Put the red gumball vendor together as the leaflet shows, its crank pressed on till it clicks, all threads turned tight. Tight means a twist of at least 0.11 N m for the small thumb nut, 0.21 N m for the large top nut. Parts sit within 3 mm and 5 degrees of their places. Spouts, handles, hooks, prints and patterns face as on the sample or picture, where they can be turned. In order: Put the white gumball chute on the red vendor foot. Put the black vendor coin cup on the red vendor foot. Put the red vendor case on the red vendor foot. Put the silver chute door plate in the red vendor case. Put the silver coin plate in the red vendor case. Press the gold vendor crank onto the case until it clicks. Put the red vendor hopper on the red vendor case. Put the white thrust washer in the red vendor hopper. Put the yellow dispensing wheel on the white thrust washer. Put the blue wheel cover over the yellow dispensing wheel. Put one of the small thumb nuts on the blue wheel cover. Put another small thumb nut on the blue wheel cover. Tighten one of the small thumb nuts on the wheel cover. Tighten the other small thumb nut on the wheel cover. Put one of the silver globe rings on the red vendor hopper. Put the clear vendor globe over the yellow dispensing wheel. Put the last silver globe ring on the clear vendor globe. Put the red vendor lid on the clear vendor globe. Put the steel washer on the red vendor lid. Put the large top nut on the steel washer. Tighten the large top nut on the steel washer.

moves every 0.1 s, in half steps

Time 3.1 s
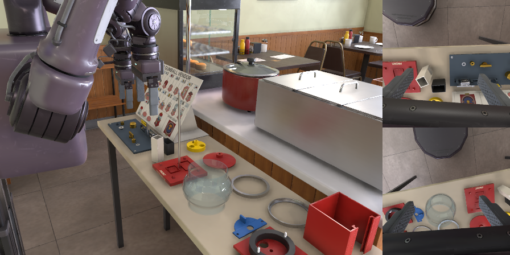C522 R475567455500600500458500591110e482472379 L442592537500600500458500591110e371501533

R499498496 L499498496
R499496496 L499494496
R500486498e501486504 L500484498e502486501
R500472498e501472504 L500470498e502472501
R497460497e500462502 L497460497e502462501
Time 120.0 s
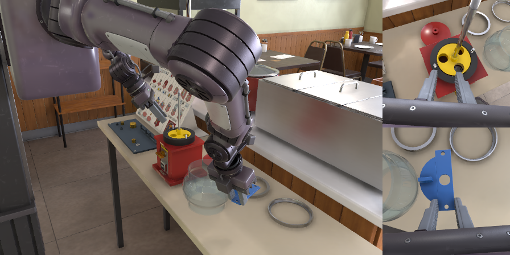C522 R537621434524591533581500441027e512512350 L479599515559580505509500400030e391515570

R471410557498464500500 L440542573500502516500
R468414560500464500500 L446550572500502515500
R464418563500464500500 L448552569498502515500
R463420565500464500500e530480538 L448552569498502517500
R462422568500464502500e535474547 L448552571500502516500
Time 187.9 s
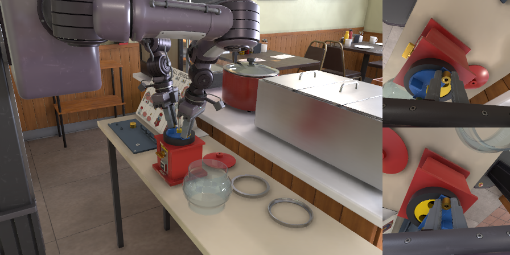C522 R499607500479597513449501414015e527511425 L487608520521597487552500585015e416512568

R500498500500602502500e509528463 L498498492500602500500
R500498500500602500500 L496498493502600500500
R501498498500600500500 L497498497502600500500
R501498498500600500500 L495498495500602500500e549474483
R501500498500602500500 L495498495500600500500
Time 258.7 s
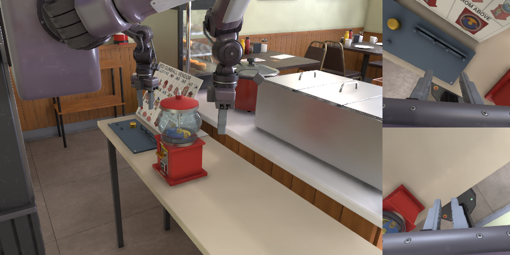C522 R526585457498600497500497400016e528482393 L454610574500600500586500449046e390503570

L456556569502466500500
L456556569502466500500
L455554567501466498500
L454554570501466498500
L456554569500468500500
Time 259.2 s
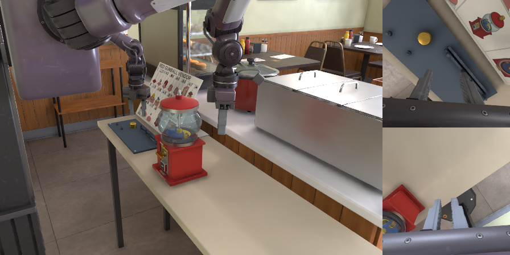C522 R526585457498600497500497400016e528482393 L441627594500600500598500480046e387509570

L457552567500468500500
L460546562502470500500e529522501
L467536548502476500500
L477522533502484500500
L486510516500492500500
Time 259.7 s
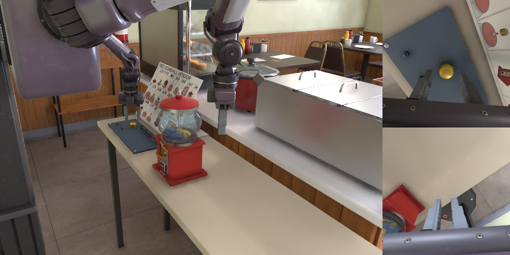C522 R526585458498600497500497400016e528482393 L432637608500600500600500502046e392515570

hold
hold
hold
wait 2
L499498496
L501496496
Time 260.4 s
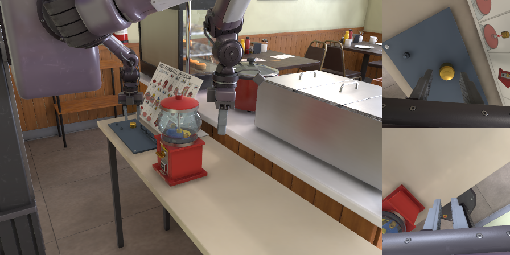C522 R526585458498600497500497400016e528482393 L432638608500600500600500503046e393515570

L501496496
hold
hold
L499518494
L500538492502498500500
L500540492
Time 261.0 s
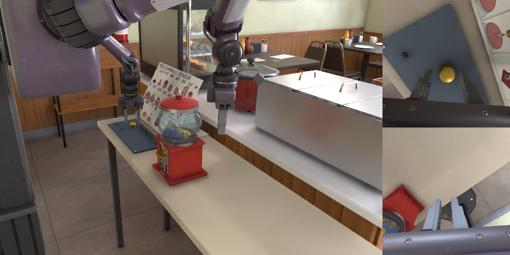C522 R526585457498600497500497400016e528482393 L432642607500600500600500503046e394518570

L501528496
L500514498500500500500
hold
hold
L499496496500500500460
L500498498500500500460
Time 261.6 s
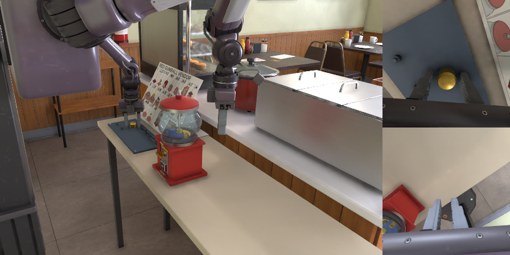C522 R526585457498600497500497400016e528482393 L432646607500600500600500503046e397520569

L500498498500500500460
hold
L499496496500500500466
hold
hold
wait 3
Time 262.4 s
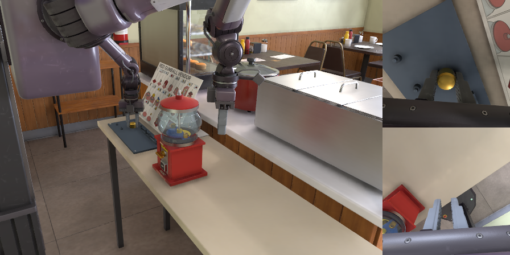C522 R526585457498600497500497400016e528482393 L432646607500600500600500504029e397520569

L501474496502496500500
L506450490502492500500
L515432471500484500500
L529422451498476500500
L540422440500472500500
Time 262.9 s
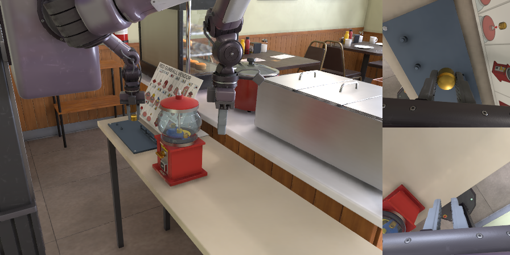C522 R526585458498600497500497400016e528482393 L436633602500600500599500516029e389513570

L543428435500472500500
L544432431498472500500
L546434430498472500500e509480504
L546436430500472500500
L546438428500472500500
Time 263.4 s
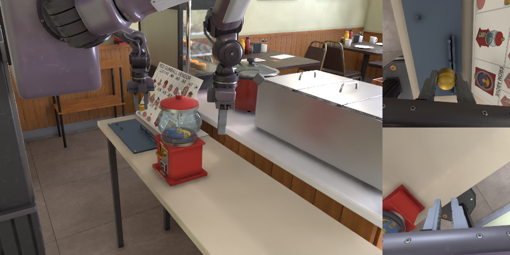C522 R526585458498600497500497400016e528482393 L449614584500600501591499542029e385507570

L545440426500472500500
L547438426498472500500
L550438427498472500500
L550440427500472500500
Re501504504 L548442428500472500500e554480503
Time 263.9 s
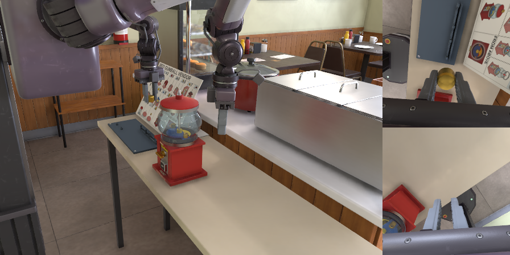C522 R526585457498600497500497400016e528482393 L462598564500600501577499564029e393505571

L549440426500472500500e562462501
L549440426498472500500e573450494
L547442426498472500500e573440487
L547444426500470500500e572436482
L547442426500470500500e577428470
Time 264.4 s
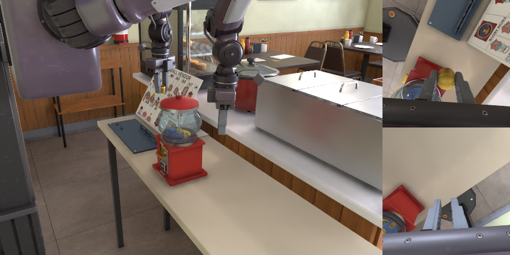C522 R526585457498600497500497400016e528482393 L476582544500600501557499582029e410490568

L547444426500472500500e573428463
L549444426500472500500e567448464
L549446424498472500500e566456460
L549450424498472500500e566456452
L551458425500472498500e564466451
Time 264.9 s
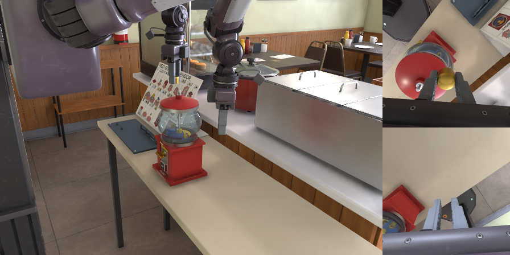C522 R526585457498600497500497400016e528482393 L490567524499600500533500595029e429474557

L548472428500474498500e561470447
L530498449500480500500e546486461
L514520476500488500500e530508482
L502520493500494498500
hold
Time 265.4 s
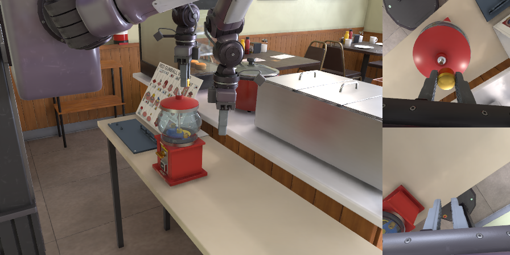C522 R526585457498600497500497400016e528482393 L498567512500600501517499599029e439472549

hold
hold
hold
hold
hold
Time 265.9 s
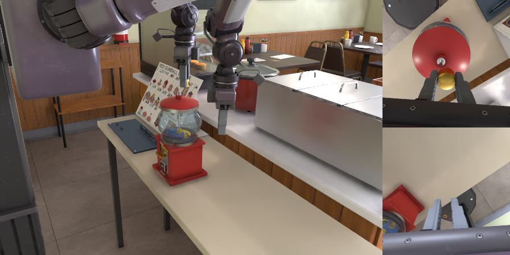C522 R526585457498600497500497400016e528482393 L498567512500600501517499599029e439472550

L499500502
hold
L496498501
hold
hold
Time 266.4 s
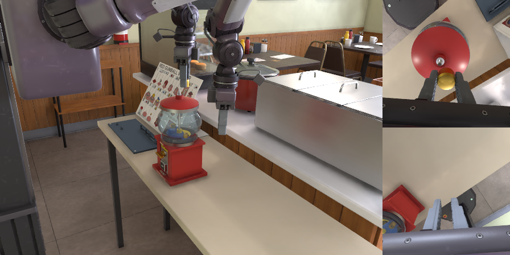C522 R526585457498600497500497400016e528482393 L498567513500600501517499599029e438472550

L488500493
L479500489
L476500488498500500500
L479500489
L486504493
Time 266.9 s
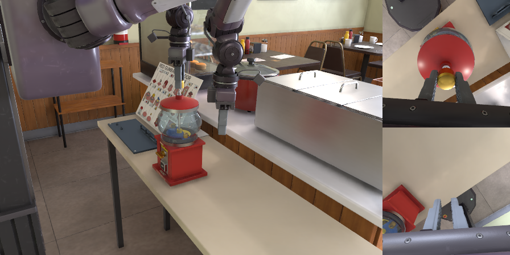C522 R526585457498600497500497400016e528482393 L494568510500600500517500599029e437472551

L495508497
L498510500
L498510500
L498510499
L498510499
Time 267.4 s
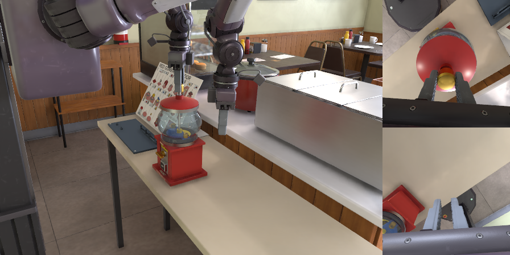C522 R526585457498600497500497400016e528482393 L494571510500600500517500599029e438474551

L496510499
L496508499
L498504500
hold
hold
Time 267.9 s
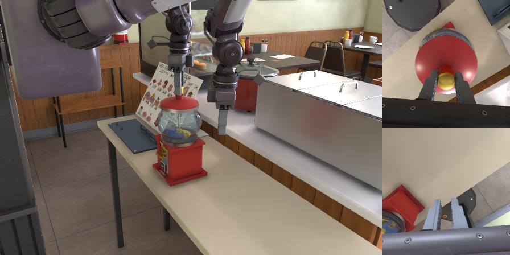C522 R526585457498600497500497400016e528482393 L494573510500600500517500599029e438475552

L498500499500548500500e504488491
L498500499500596500500
L498500500500612500500e502476485
L498500500500612500500
L498500500500612500500e504476483
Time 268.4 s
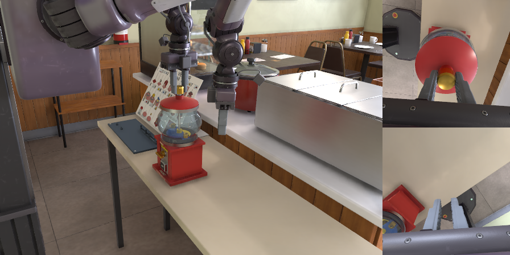C522 R526585457498600497500497400016e528482393 L494573510500600500587500549029e438470549

L498500500500614500500
L500500500500614500500
L500500500500614500500e503476479
L500500500500612498500
L500500500500612498500e502492491
